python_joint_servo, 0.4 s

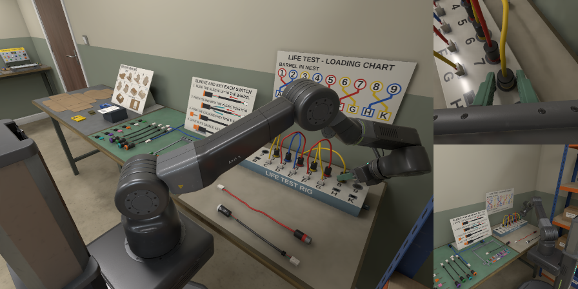R joints 38 74 31 43 91 -112, 659 -336 71, 26 66 -70, 93 -37 -1, 32. Torso joints 466. Base. Camera -144 -414 605, 65 56 -51, 65 -76 -2
arm.servo_j([0.664, 1.288, 0.546, 0.753, 1.583, -1.949])
arm.gripper.move(0.032)
torso.move(0.466)
base.move(0.000, 0.000, 0.000)

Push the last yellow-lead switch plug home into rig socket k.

arm.servo_j([0.677, 1.205, 0.549, 0.731, 1.577, -1.841])
